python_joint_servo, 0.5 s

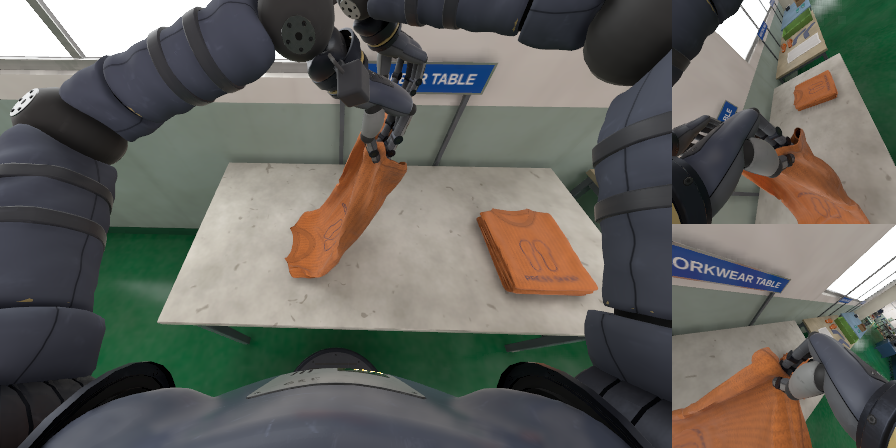R joints 118 11 -112 70 -99 99 -74, 646 -125 546, 5 -8 -100, 57 -82 9, 3, tips 16 34 125, 21 52 126, 4 53 126, -13 48 122, -28 49 109. L joints 95 22 -71 106 89 -68 17, 443 -82 545, 4 -9 -100, -33 94 -10, 0, tips 15 -34 124, 22 -49 125, 3 -49 127, -13 -47 122, -28 -90 109. Torso joints 892. Base. Head 0 55. Camera 122 0 792, 57 0 -82, 0 -100 0
right.servo_j([2.064, 0.191, -1.948, 1.220, -1.731, 1.727, -1.296])
right.gripper.move(0.003)
right.move_thumb(0.016, 0.034, 0.125)
right.move_index(0.021, 0.052, 0.126)
right.move_middle(0.004, 0.053, 0.126)
right.move_ring(-0.013, 0.048, 0.122)
right.move_little(-0.028, 0.049, 0.109)
left.servo_j([1.661, 0.379, -1.237, 1.858, 1.548, -1.185, 0.293])
left.gripper.move(0.000)
left.move_thumb(0.015, -0.034, 0.124)
left.move_index(0.022, -0.049, 0.125)
left.move_middle(0.003, -0.049, 0.127)
left.move_ring(-0.013, -0.047, 0.122)
left.move_little(-0.028, -0.090, 0.109)
torso.move(0.892)
base.move(0.000, 0.000, 0.000)
head.move(0.001, 0.961)

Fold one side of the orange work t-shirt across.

right.servo_j([2.164, 0.176, -1.923, 1.241, -1.729, 1.788, -1.350])
right.gripper.move(0.000)
right.move_thumb(0.017, 0.055, 0.118)
right.move_index(0.019, 0.040, 0.121)
right.move_middle(0.005, 0.045, 0.122)
left.servo_j([1.707, 0.454, -1.120, 1.874, 1.663, -1.229, 0.251])
left.move_thumb(0.017, -0.053, 0.118)
left.move_index(0.020, -0.039, 0.122)
left.move_middle(0.005, -0.042, 0.123)
left.move_ring(-0.013, -0.047, 0.121)
left.move_little(-0.027, -0.090, 0.109)
head.move(-0.001, 0.960)
